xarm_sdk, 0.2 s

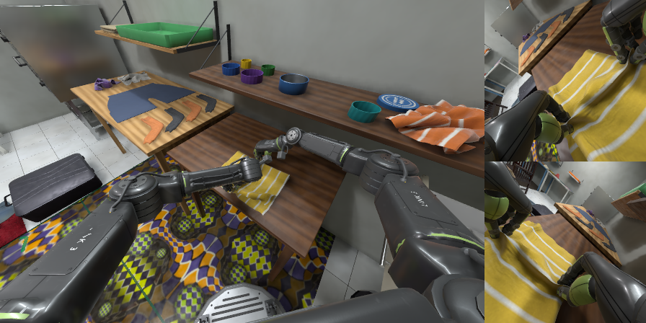R 632 -194 788, 10 13 -99, 62 77 16, 0, tips 15 36 125, 21 50 126, 5 52 126, -13 47 122, -27 49 109. L 516 -58 770, -2 0 -100, -86 -50 2, 1, tips 16 -38 125, 21 -53 126, 5 -53 126, -12 -47 122, -28 -49 109. Base. Head -10 45. Camera 104 -16 1336, 69 -12 -71, -18 -98 0
right.set_servo_cartesian([632.4, -194.5, 788.2, 170.6, -0.1, 141.2])
right.set_gripper_position(3)
right.move_thumb(14.9, 35.8, 124.9)
right.move_index(21.4, 49.9, 125.5)
right.move_middle(4.7, 52.4, 125.9)
right.move_ring(-12.8, 46.8, 121.9)
right.move_little(-27.2, 49.2, 109.4)
left.set_servo_cartesian([516.2, -58.3, 770.0, 178.8, 0.4, -59.8])
left.set_gripper_position(4)
left.move_thumb(15.5, -37.7, 124.8)
left.move_index(21.1, -52.9, 126.4)
left.move_middle(4.8, -53.5, 125.7)
left.move_ring(-12.3, -47.0, 121.7)
left.move_little(-28.0, -48.6, 109.4)
base.move(0.0, 0.0, 0.0)
head.move(-10.1, 45.0)

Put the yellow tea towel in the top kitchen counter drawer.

right.set_servo_cartesian([633.5, -195.5, 788.2, 170.9, 0.0, 142.0])
right.set_gripper_position(0)
right.move_thumb(19.1, 71.4, 107.7)
right.move_index(18.7, 29.8, 116.1)
right.move_middle(4.9, 42.4, 120.8)
right.move_ring(-12.8, 47.5, 121.8)
right.move_little(-27.1, 49.2, 109.4)
left.set_servo_cartesian([522.2, -66.2, 772.8, 178.9, 0.5, -61.0])
left.set_gripper_position(0)
left.move_thumb(19.0, -71.6, 108.1)
left.move_index(19.0, -30.5, 116.6)
left.move_middle(4.9, -43.4, 120.8)
left.move_ring(-12.2, -46.9, 121.6)
left.move_little(-27.9, -48.6, 109.4)
base.move(0.1, 0.0, 0.0)
